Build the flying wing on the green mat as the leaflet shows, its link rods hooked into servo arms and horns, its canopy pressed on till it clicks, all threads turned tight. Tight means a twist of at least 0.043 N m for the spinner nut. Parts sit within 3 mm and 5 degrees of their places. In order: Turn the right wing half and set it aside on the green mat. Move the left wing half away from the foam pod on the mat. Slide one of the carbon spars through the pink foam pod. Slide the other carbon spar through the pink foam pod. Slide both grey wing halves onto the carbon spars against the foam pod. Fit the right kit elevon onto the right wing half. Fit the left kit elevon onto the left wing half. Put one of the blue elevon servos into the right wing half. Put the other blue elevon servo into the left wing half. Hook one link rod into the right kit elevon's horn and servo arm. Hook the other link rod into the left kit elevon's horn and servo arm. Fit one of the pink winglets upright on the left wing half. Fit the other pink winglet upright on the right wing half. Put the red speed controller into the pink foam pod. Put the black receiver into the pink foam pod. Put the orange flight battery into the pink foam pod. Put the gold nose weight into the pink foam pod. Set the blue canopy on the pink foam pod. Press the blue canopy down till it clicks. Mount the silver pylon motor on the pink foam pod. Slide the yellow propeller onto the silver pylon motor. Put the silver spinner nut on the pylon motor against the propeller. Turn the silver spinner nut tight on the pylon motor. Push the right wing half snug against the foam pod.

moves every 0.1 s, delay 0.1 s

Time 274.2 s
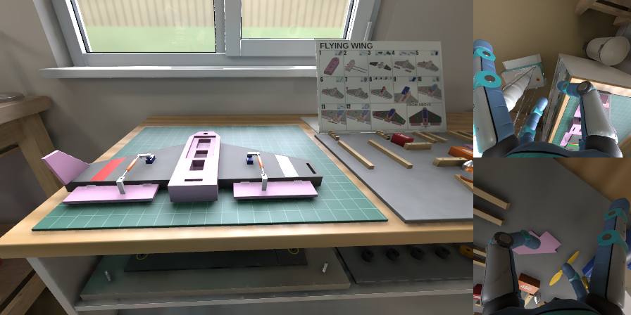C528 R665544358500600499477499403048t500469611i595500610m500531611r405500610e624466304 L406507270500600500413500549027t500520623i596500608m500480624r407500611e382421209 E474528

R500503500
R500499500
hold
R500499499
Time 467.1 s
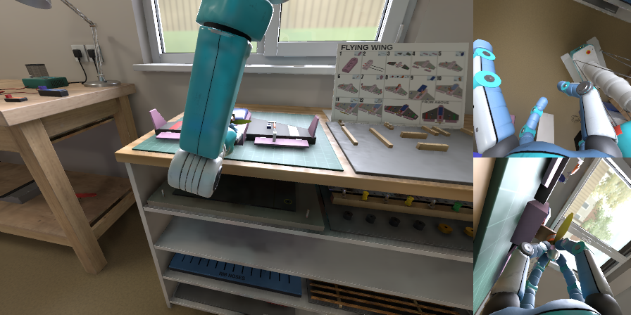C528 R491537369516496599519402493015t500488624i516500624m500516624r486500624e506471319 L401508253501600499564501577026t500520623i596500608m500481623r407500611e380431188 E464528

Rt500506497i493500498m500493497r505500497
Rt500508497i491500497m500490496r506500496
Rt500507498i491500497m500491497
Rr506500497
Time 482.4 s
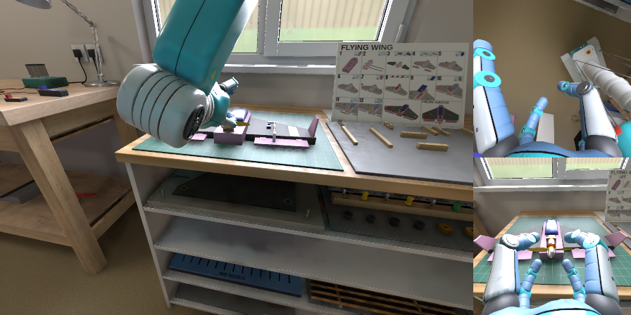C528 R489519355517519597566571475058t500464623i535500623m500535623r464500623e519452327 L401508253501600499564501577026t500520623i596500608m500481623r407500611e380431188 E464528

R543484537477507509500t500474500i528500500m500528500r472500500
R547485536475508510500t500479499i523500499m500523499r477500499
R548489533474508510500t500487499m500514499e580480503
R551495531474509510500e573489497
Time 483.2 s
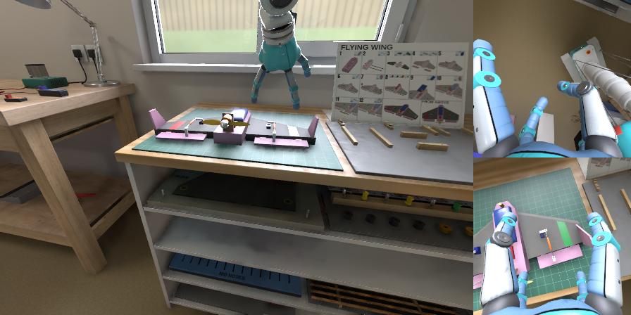C528 R528516381522582553536543417126t500427623i572500623m500573623r427500623e577438332 L401508253501600499564501577026t500520623i596500608m500481623r407500611e380431188 E464528

R558514520479509505500
R557520516481508504500
R556526512483507504500
R554528509484506503500
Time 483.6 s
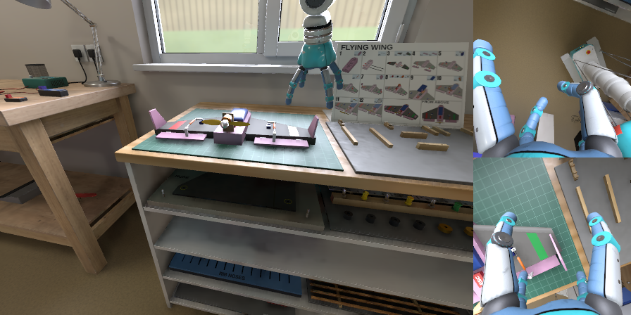C528 R553522390520596520521516404126t500427623i572500623m500573623r427500623e589444330 L401508253501600499564500577026t500520623i596500608m500481623r407500611e380431188 E464528

R548528506487505502500
R538526504490504502500
R524522502494503501500
R512518500
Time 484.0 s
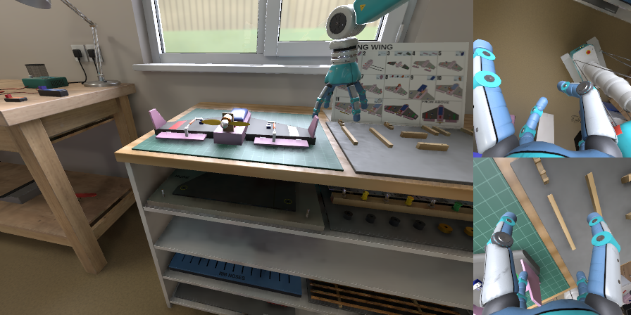C528 R573535393516599499513497401126t500427623i572500623m500573623r427500623e590453332 L401508253501600499564500577026t500520623i596500608m500481623r407500611e380431188 E464528

R504510499
hold
hold
hold
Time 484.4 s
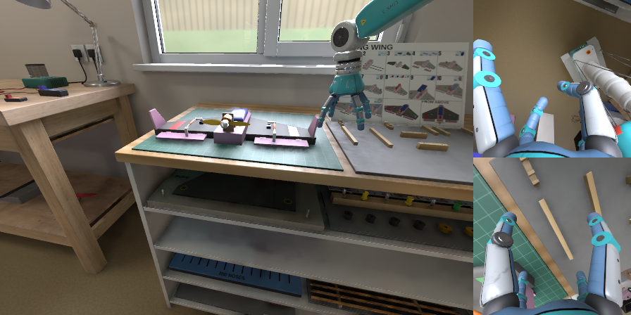C528 R576541393516599497512495401126t500427623i572500623m500573623r427500623e590456333 L401508253501600499564501577026t500520623i596500608m500481623r407500611e380431188 E464528

hold
R498507499
R496514498e492505505
R495514499
R494508500
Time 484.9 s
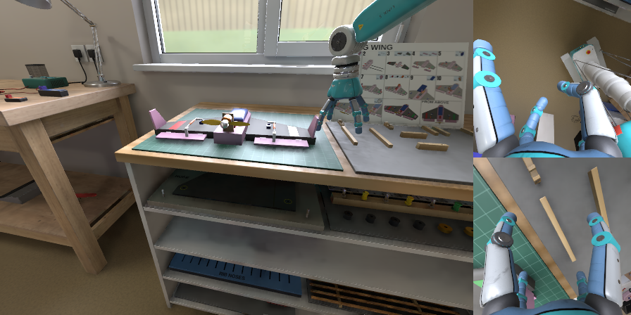C528 R575544393516599497512495401126t500427623i572500623m500573623r427500623e588458334 L401508253501600499564501577026t500520623i596500608m500481623r407500611e380431188 E464528

R494503499
R495499500
R495498501
R495498501
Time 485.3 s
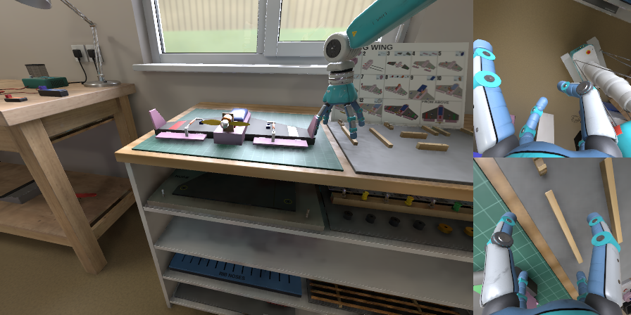C528 R573546393516599497512495401126t500427623i572500623m500573623r428500623e586459335 L401508253501600499564501577026t500520623i596500608m500481623r407500611e380431188 E464528

R495499500
R495499500
R500497499r498500499
R506494499r497500499
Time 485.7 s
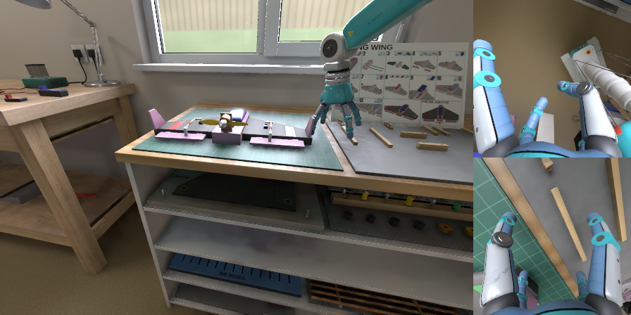C528 R570546393516599497512495401126t500427623i572500623m500573623r429500624e585459335 L401508253501600499564501577026t500520623i596500608m500481623r407500611e380431188 E464528

R508485498
R505476499r499500500
R503469499r501500500
R503468499
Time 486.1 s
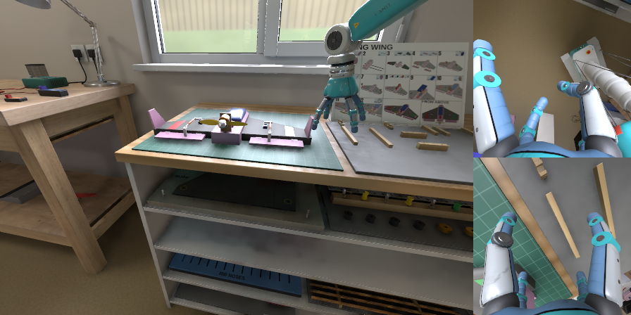C528 R572541393516599497512495401126t500427623i572500623m500573623r426500623e588456334 L401508253501600499564501577026t500520623i596500608m500481623r407500611e380431188 E464528

R503473499
R502480499
R501489500
hold
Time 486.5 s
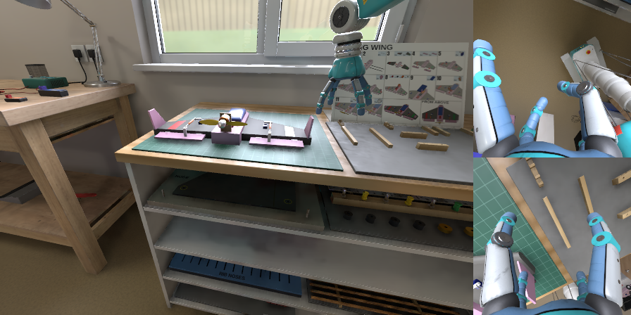C528 R573530393516599497512495401126t500427623i572500623m500573623r428500623e591451332 L401508253501600499564501577026t500520623i596500608m500481623r407500611e380431188 E464528

hold
hold
R499509497
R497520496500501500500
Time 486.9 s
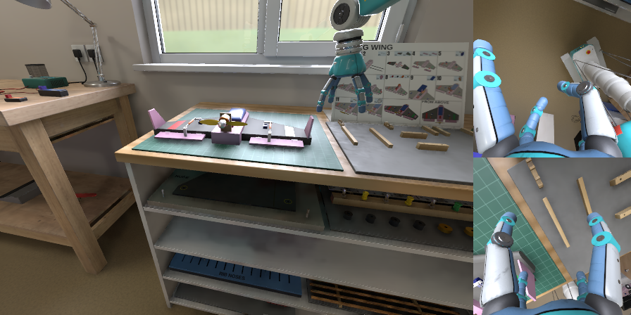C528 R574529393516599497512495401126t500427623i572500623m500573623r428500623e591451332 L401508253501600499564501577026t500520623i596500608m500481623r407500611e380431188 E464528

R497526496500502500500
R497528496501502500500
R497525497
R498520498
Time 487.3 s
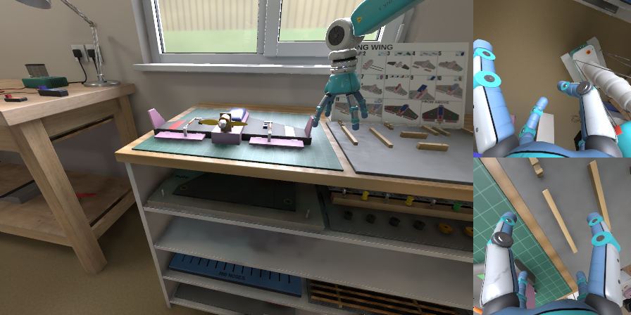C528 R572541392516599497509495401126t500427623i572500623m500573623r428500623e589455333 L401508253501600499564501577026t500520623i596500608m500481623r407500611e380431188 E464528

R496512500
R494505501
R494501501
R496498501r499500500
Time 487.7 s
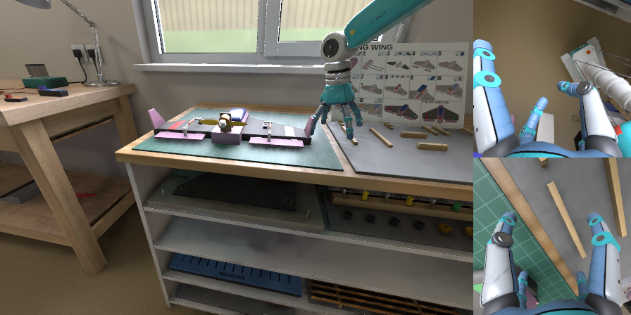C528 R570546392516599497509495401126t500427623i572500623m500573623r429500623e587458335 L401508253501600499564501577026t500520623i596500608m500481623r407500611e380431188 E464528

R502495500
R507491499
R509481498
R507471497e508485495
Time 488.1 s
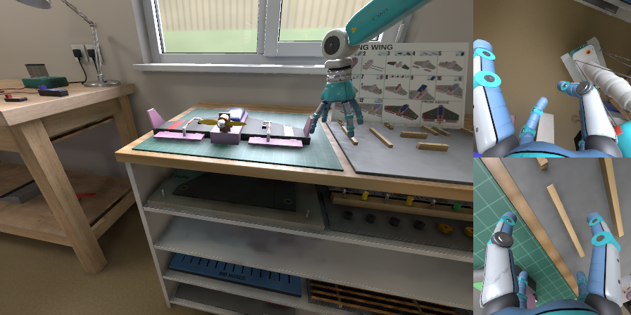C528 R571544392516599497509495401126t500427623i572500623m500573623r427500623e587458334 L401508253501600499564501577026t500520623i596500608m500481623r407500611e380431188 E464528

R506463498e509481492
R506462498e510484492
R506468498e508487493
R505477498
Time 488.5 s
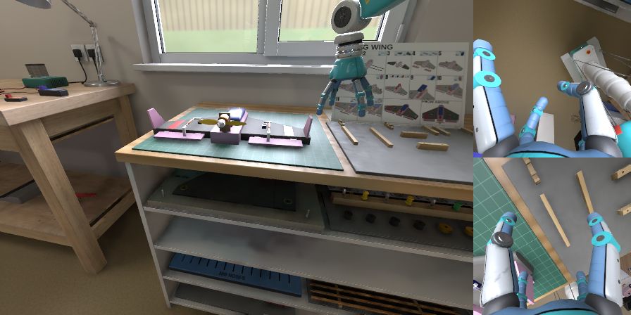C528 R574529391516599497509496401126t500427623i572500623m500573623r427500623e592450331 L401507253501600499564501577026t500520623i596500608m500481623r407500611e380431188 E464528

R502487499
hold
hold
hold
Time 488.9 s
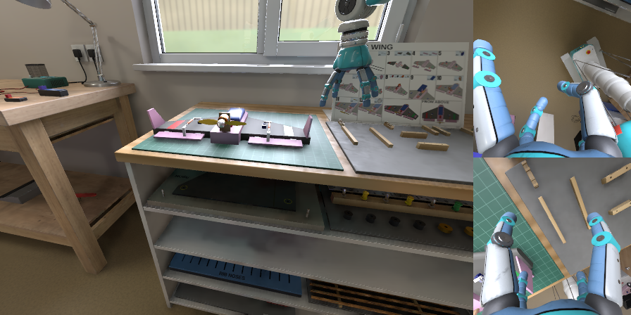C528 R574525391516599497509496401126t500427623i572500623m500573623r427500623e593448330 L401507253501600499564501577026t500520623i596500608m500481623r407500611e380431188 E464528

hold
hold
hold
hold
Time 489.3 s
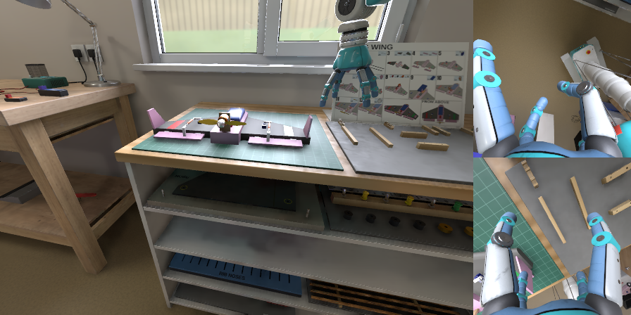C528 R574525391516599497509495401126t500427623i572500623m500573623r427500623e593448330 L401507253501600499564501577026t500520623i596500608m500481623r407500611e380431188 E464528

hold
hold
hold
hold
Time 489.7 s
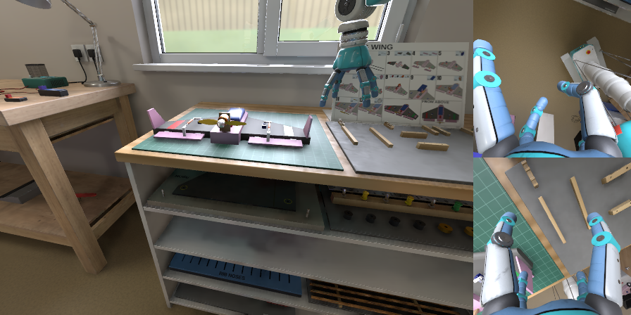C528 R574525391516599497509495401126t500427623i572500623m500573623r427500623e593448330 L401507253501600499564501577026t500520623i596500608m500481623r407500611e380431188 E464528

done
